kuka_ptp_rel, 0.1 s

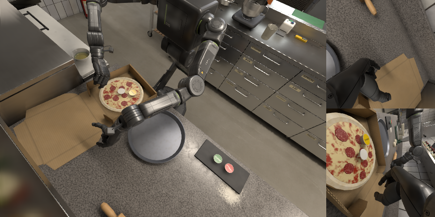R joints 90 31 -102 89 84 -27 -47, 582 -27 101, 62 4 -78, -9 100 -2, 12, tips 15 26 124, 15 63 125, 7 43 74, -10 40 66, -21 39 59. L joints 68 24 -49 45 67 -58 104, 735 204 96, 43 -81 -40, -35 -56 76, 54, tips 15 0 124, 15 -94 125, 6 -44 74, -10 -40 66, -21 -39 60. Torso joints 337. Base. Camera 756 532 765, -43 -30 -85, -71 69 12

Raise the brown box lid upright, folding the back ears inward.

R: PTP_REL {A1 0.46, A2 1.73, A3 -0.06, A4 3.06, A5 -1.62, A6 -0.78, A7 2.63}
R: GRIP(5.7)
R: SET_thumb({thumb_x 0.1, thumb_y -3.1, thumb_z 1.4})
R: SET_index({index_x -0.7, index_y 4.9, index_z 2.2})
R: SET_middle({middle_x -1.0, middle_y 0.0, middle_z 1.1})
L: GRIP(54.2)
